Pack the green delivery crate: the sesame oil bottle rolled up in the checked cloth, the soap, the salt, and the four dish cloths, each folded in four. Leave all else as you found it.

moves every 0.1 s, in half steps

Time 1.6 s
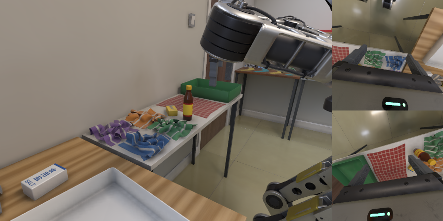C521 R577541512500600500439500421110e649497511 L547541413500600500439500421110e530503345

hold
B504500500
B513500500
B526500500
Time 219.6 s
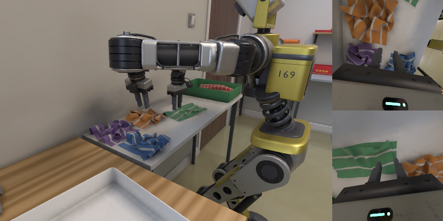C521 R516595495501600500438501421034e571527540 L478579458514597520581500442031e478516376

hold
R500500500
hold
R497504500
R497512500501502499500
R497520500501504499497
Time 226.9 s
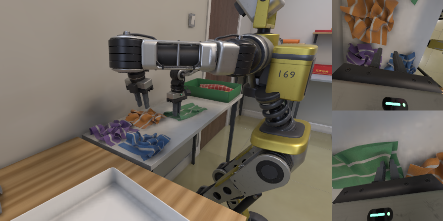C521 R516605497500600500431500427022e572532540 L478579458514597520581500442031e478516376

R493500493
R493500493500500500504
R494500490
R491498487
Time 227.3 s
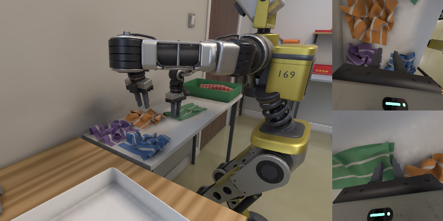C521 R515605495500600499431500427026e570533539 L478579458514597520581500442031e478516376

R487496485
R485494484
R488490487500502500500
R493486493500506500503
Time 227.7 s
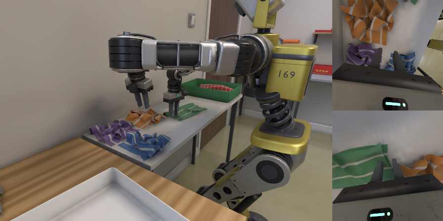C521 R512603492501600500430500428026e567532536 L478579458514597520581500442031e478516376

R497474497500518500500
R499466499499530501503
R500472500500538500500
R500484500500538500500
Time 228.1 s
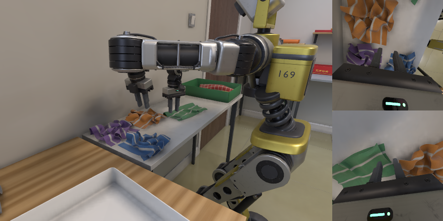C521 R512598492500600499416500446030e567530537 L478579458514597520581500442031e478516376

R499492499500536500500
R500498500500534500500
R501500501500532500500
R501500501500532500503
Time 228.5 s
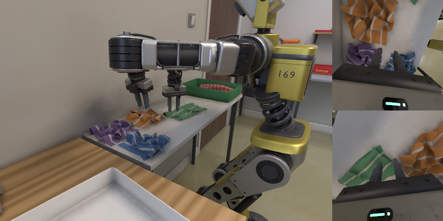C521 R512597492500600499405500468031e568530537 L478579458514597520581500442031e478516376

R500500503501532499500
R500500500503532500500
R500500500501532501500
R501502501500534500500
